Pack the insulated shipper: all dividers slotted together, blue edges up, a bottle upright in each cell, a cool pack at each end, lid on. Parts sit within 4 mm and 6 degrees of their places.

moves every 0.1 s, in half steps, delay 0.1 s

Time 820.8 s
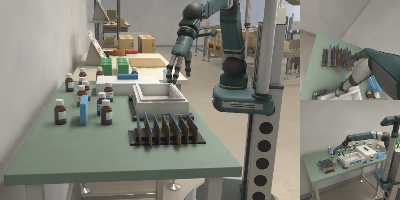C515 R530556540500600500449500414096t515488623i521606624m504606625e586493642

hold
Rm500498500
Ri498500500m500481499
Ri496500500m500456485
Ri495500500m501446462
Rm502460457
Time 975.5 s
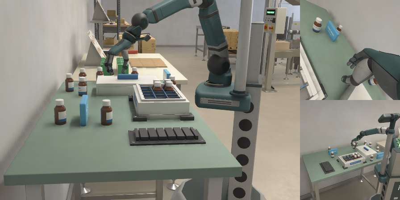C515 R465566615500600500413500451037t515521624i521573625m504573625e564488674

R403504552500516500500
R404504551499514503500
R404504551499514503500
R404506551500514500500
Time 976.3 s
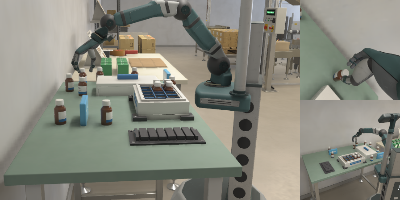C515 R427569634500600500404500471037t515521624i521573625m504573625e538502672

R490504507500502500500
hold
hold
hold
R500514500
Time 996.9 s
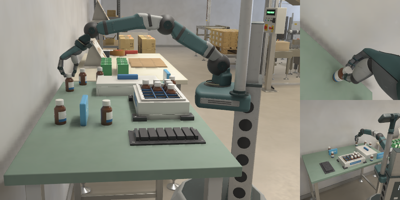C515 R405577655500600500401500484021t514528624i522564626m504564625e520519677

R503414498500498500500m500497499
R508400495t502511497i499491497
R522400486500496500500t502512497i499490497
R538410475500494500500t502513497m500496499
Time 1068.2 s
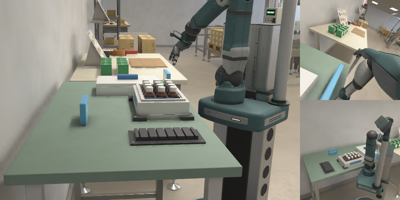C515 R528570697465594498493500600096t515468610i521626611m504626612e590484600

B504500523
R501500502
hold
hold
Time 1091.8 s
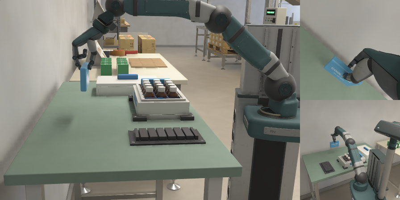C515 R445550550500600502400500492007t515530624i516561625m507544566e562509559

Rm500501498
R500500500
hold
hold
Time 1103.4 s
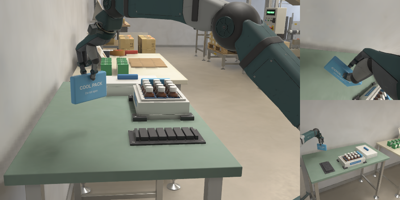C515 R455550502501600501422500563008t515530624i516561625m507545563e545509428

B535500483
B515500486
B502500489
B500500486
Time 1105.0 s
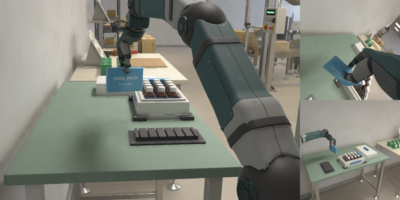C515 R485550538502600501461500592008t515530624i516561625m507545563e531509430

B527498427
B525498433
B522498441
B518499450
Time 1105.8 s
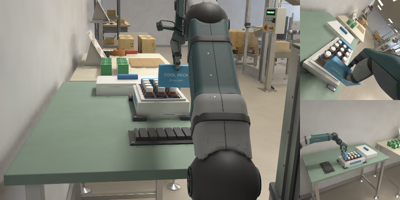C515 R528550556502600500496500600008t515530624i516561625m507545563e533509439

R499498498
hold
hold
Rt503513496
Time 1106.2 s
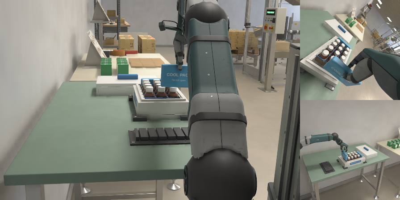C515 R529550556502600500496500600008t515530624i516561625m507545563e533509439

hold
hold
B500500500
hold
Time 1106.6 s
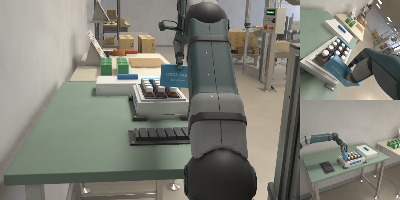C515 R529550556502600500496500600008t517530624i516561625m507545563e533509439

hold
Rt500513496
hold
hold
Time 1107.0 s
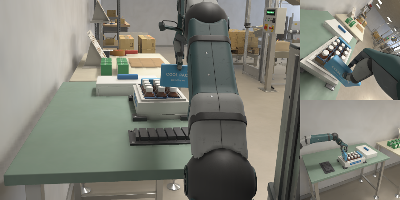C515 R529550556502600500496500600008t517530624i516561625m507545563e533509439

R480500506499494498500
R461502514501490497500
R449506521499486496500
R448506520499486496500
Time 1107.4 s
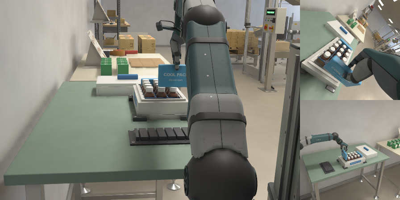C515 R525550557503600500493500600008t516530624i516561625m507545563e532511441

R456516517501488497500
R464524511501492497500
R480534506
R491538501500498500500
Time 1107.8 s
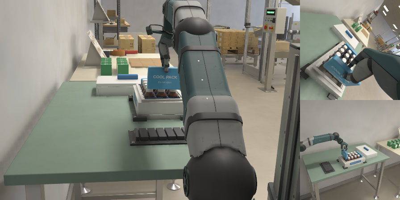C515 R516554561506600500484501599008t516530624i516561625m507545563e528518446

R499532498
R501522497
R501514494
R500508493
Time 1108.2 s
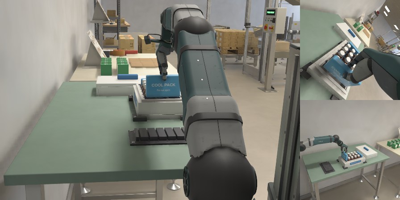C515 R515561561507600500483501599008t516530624i516561625m507545563e528517445

R500510493
R499516498
R500512500
hold
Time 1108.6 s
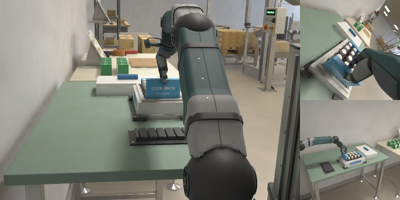C515 R515565560506600500483501599008t516530624i516561625m507545563e528515444

hold
hold
hold
hold
R500496500
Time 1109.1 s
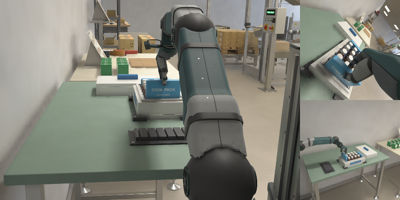C515 R515565560506600500483501599008t516530624i516561625m507545563e528515444

hold
hold
hold
R500518500
R500536500
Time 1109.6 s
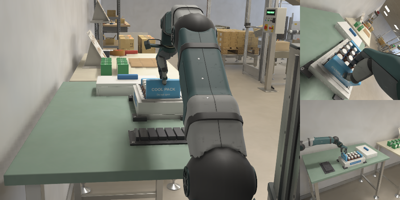C515 R515565560506600500483501599008t516530624i516561625m507545563e528515444

R502544499
R502538499
R500526500
R500514500t500510498i502490497
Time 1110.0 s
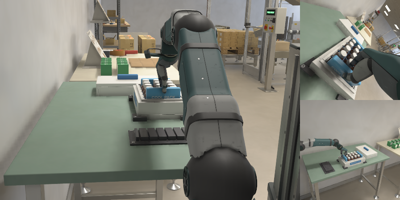C515 R516573560507600500483501599008t516530624i516561625m507545563e528515444

Rt500503499i501497499
Rt500499500i500501500
R500500500t500497500i499503500
Ri499503500
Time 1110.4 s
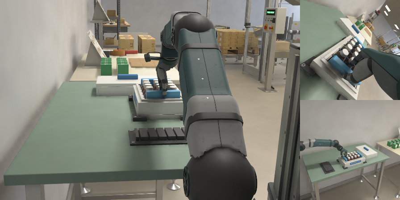C515 R516575560507600500483501599010t516529624i516562625m507545563e528516444

hold
Rt500500499
hold
hold
Rt500500501
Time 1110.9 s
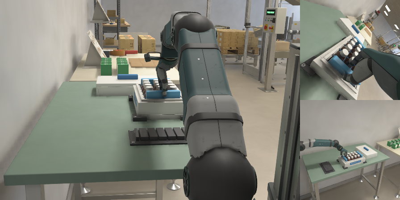C515 R516575560507600500483501599012t516527623i515564625m507545563e528516444

Rt500500501i500502500
hold
hold
hold
R500482500
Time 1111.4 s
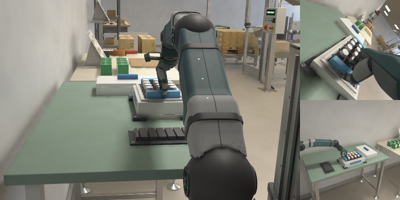C515 R516575560507600500483501599013t516527624i515565625m507545563e528516444

R500464500
R500458500
R500464500m500499505
R500478500m500498507
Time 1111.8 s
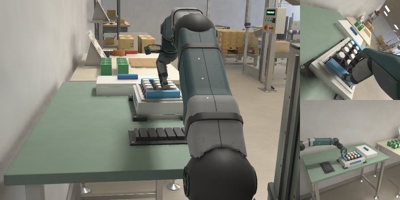C515 R516568560507600500483501599013t516527624i515566625m507545563e528515444

Rm500499508
hold
Rm500500504
Rt500499500i500501500m500500502
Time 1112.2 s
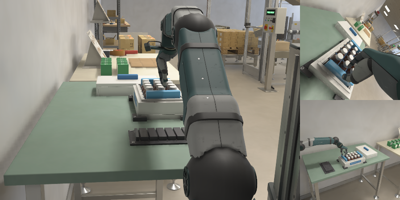C515 R516566560507600500483501599012t516527624i515566625m507543572e528515444

Rt499495501i500506501m499500505
Rt499484502i500519502m499501519
Rt500471501i501529501m497527545
Rt500468498i505529498m497552546
Rt500477496i506520496m499559528
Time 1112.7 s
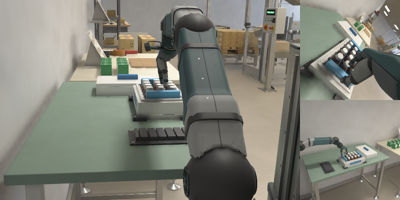C515 R516566560507600500483501599040t515511627i515586628m505546598e528515444

Rt500488497m501532507
Rm501517500
hold
Rm500505499
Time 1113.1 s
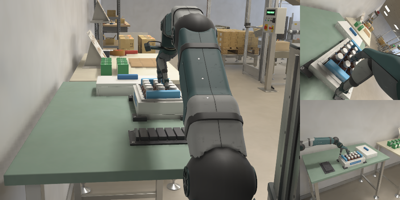C515 R516566560507600500483501599096t515488623i521602625m504603626e528515444

R503498501501502502500t500505501i500497500m500495499
R513494501501508504500t500512501i500490500m500488499
R528490503502516511500t500515501m500488500
R541492504504524514500t500513500i500493498m500487500
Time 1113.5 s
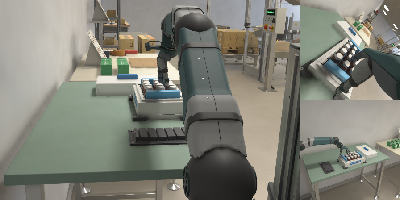C515 R517565561504600500487500599084t515496624i521594627m504597625e529515444

R548496504504530517500t500512500i500492499m500487500
R549498506505532518500t500513500i500488500m500488500
R550498508507530517500t500513500i500487500m500488500
R551498505507530517500t500511500i500488500m500489500
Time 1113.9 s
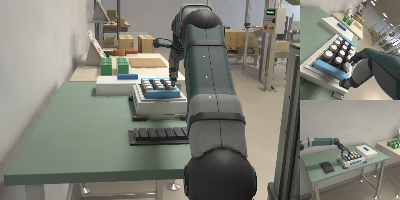C515 R525565562493600503507497600059t515510624i521584625m504583625e532513442

R553500504506532520500t500502500i500499500m500499500
R554500505508532519500t500501500i500496500m500497500
R554500505508530519500t500499500i500498500m500499500
R553500504507530517500t500505499i500494499m500497499
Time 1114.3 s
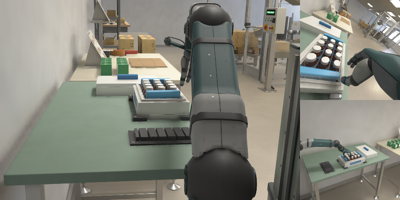C515 R536564563481598511530495595043t515518624i521576625m504576625e536511440

R553502504508528519500t500502500i500499500m499500500
R553502504508530519500t500506499i500497500m500498500
R553502504508530519500t500501500i500499500m500500501
R553502504508528519500t500506499i500496499m500498500
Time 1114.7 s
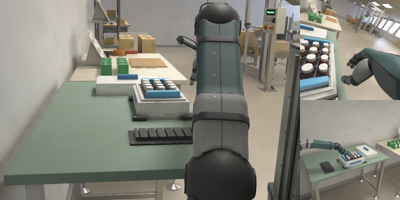C515 R546564565471593522551496586036t515522624i521572625m504573625e540510439

R551500505509528518500t500498500i500502500m500499500
R543500503508524516500t500498501
R533500502506518513500
R518500502
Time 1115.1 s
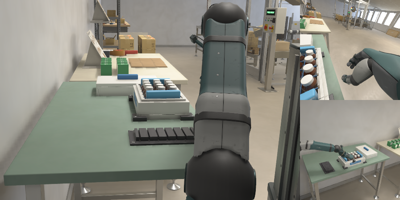C515 R556565566464587534567499574034t515523624i521571625m504572625e544509438

hold
R502500499
hold
hold
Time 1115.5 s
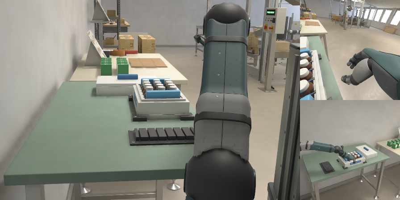C515 R558565566463585536570500571036t515522625i521572625m504572625e544509438

B498500503
B495500507
B492500512
B489500518
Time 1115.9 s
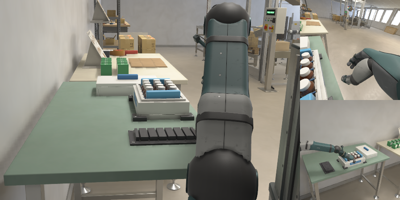C515 R557565566462586536569500572036t515522625i521572625m504572625e545509438

R500500500 B486500523
R500500500 B482500528
B479499533
B476499538
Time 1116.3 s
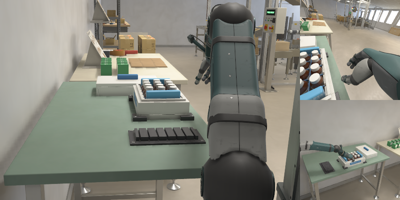C515 R550565566460586533564500577036t515522625i521572625m504572625e547509437

R497500499 B473499541
B470499546
B467498551
B464498556
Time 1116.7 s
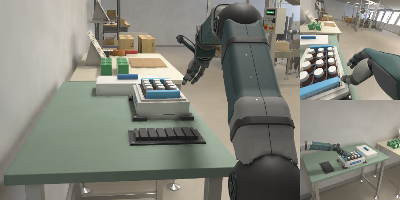C515 R534565562455585526551500586036t515522625i521572625m504572625e551509434

B462498558
R500500500 B460498561
B457497566
B455497570
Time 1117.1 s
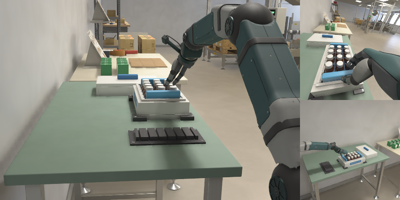C515 R519565556452585519537500593036t515522625i521572625m504572625e556509433

B453497572
R500500500 B451497574
B450496578
B449496581
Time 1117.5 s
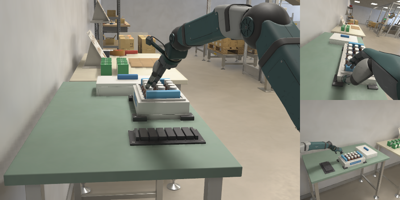C515 R498565542448585506512500599036t515522625i521572625m504572625e565509432

B447496581
B446496582
R500500500 B446495584
B445495585
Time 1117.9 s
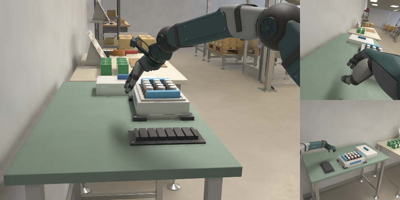C515 R484564526448585495490500600036t515522625i521572625m504572625e572509433

B444495585
B444495585
B444495586
B445495585
